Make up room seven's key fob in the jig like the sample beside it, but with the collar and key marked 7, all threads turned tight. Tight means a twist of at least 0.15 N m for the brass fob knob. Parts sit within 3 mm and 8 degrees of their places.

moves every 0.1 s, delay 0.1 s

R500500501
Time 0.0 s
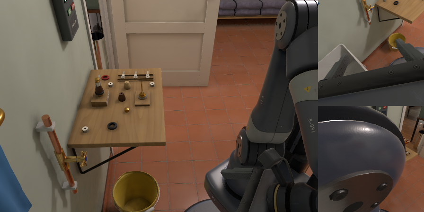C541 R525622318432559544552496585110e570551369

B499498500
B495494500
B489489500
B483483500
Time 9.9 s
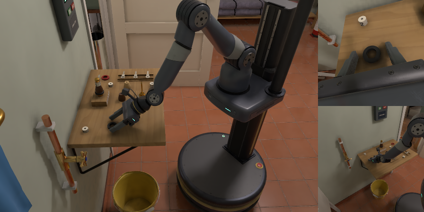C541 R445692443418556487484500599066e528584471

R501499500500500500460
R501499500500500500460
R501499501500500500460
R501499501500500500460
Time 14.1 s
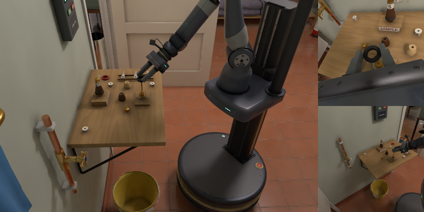C541 R476663489427556461453499588040e559556509

hold
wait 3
R500500499
R500501499
hold
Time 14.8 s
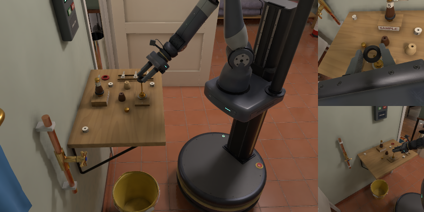C541 R476664489427556461452500588040e558556509

hold
R500506501
R500513502
R499522502
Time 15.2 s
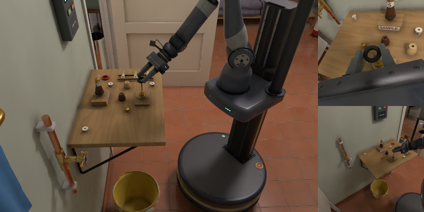C541 R476665489427556461452500588040e557557509

R500529501
R500529501
R500522501
R500515501500500501500
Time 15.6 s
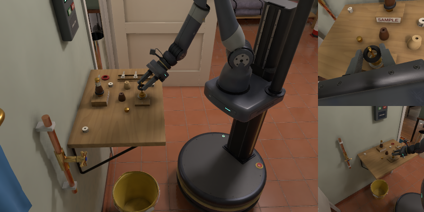C541 R475677490427556461452500588040e544563510

R500509500
R501504500
R501501500
hold
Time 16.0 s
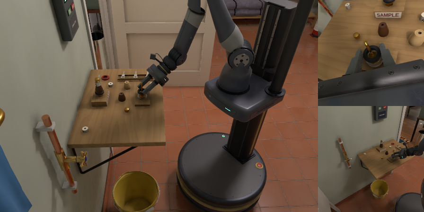C541 R475681490426555461452499588040e538567511

hold
R500500500
R500502500
R500504500
R500505500
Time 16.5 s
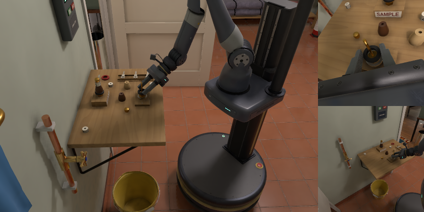C541 R475682490427555461452499588040e537567511

R501505500
R501505500
R501505500
R500505500
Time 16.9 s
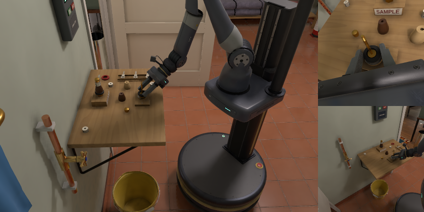C541 R475685490426555461452499588040e535569511

R500505500
R501500500
hold
R500500500
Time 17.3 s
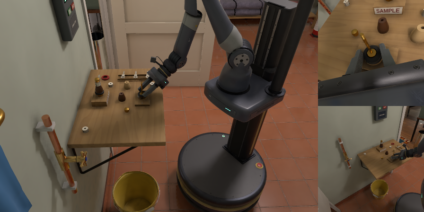C541 R476685490426555461452499588040e534570512

hold
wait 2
R500500500500500500522
hold
hold
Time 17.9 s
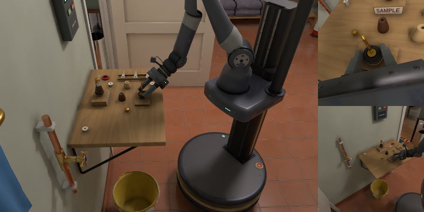C541 R475685490427555460452499588048e534570511

R500499500
hold
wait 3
R501493500
R500485500500499499500
